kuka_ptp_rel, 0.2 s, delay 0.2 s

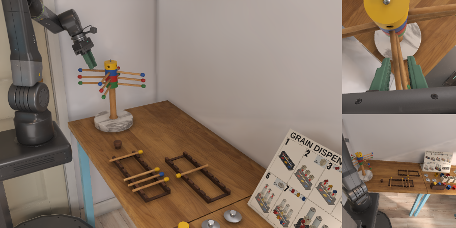R joints -51 9 110 -26 65 106, 376 158 299, 30 -27 -92, -67 -74 0, 26. Torso joints 484. Camera -113 -1326 800, 48 76 -44, 85 -52 2

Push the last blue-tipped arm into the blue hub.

PTP_REL {A1 5.32, A2 -3.09, A3 0.95, A4 1.23, A5 4.15, A6 4.56}
